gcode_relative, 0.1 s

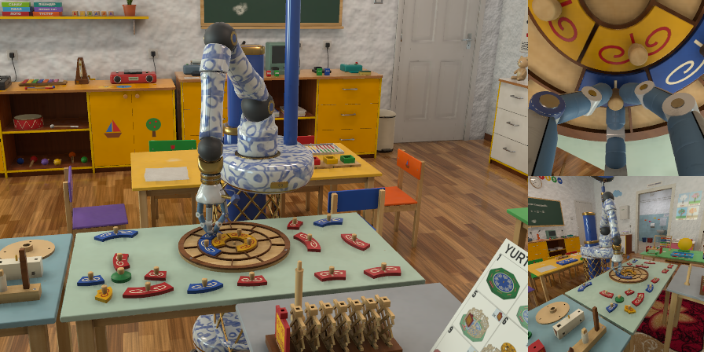R 337 -206 781, 3 -1 -100, 24 -97 2, 9, tips 0 -13 146, 10 6 146, -11 6 146. Base. Camera 1965 -417 1480, -93 21 -31, 22 98 1

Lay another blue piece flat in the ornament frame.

G91 G1 X-0.1 Y0.1 Z-0.6 A0.0 B0.0 C0.0 S0.0
M100 (thumb) 0.0 -4.0 1.5
M100 (index) 5.0 3.0 2.5
M100 (middle) -5.0 2.5 2.5
